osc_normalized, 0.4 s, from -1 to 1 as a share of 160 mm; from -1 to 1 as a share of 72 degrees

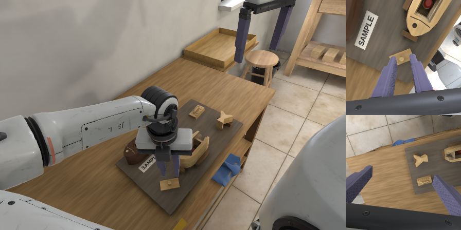R 460 -160 304, 0 0 -100, 0 100 0, 128. L 358 201 78, 0 0 -100, -53 -85 1, 28. Base. Camera 95 285 576, 66 -28 -70, -45 -89 -7

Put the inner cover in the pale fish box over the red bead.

[0.000, 0.000, 0.000, 0.000, 0.000, 0.000, -1.00, -0.035, 0.066, -0.160, 0.001, -0.001, 0.176, 0.57, 0.000, 0.000, 0.000]
